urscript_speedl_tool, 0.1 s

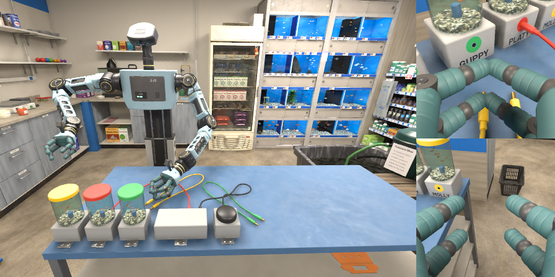R -647 369 759, 22 33 -92, -97 0 -23, 36, tips 19 -26 131, 19 26 131, -19 27 131, -19 -26 131. L -210 492 650, -53 32 -78, -82 1 57, 0, tips 19 8 127, 19 -3 126, -19 -6 127, -19 5 127. Base. Camera 1411, 0 35 94, 100 -1 0

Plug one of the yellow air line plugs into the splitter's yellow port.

speedl(in_tool([0.000, 0.000, 0.000, 0.00, 0.00, 0.00]), a=5) # right
rq_move(173) # right
set_thumb([0.000, 0.000, 0.000]) # right
set_index([0.000, 0.000, 0.000]) # right
set_middle([0.000, 0.000, 0.000]) # right
set_ring([0.000, 0.000, 0.000]) # right
speedl(in_tool([-0.064, 0.007, 0.014, 0.00, 0.00, 0.00]), a=5) # left
rq_move(222) # left
set_thumb([0.000, 0.000, 0.000]) # left
set_index([0.000, 0.000, 0.000]) # left
set_middle([0.000, -0.015, -0.003]) # left
set_ring([0.000, 0.000, 0.000]) # left
set_base([0.000, 0.000, 0.00])
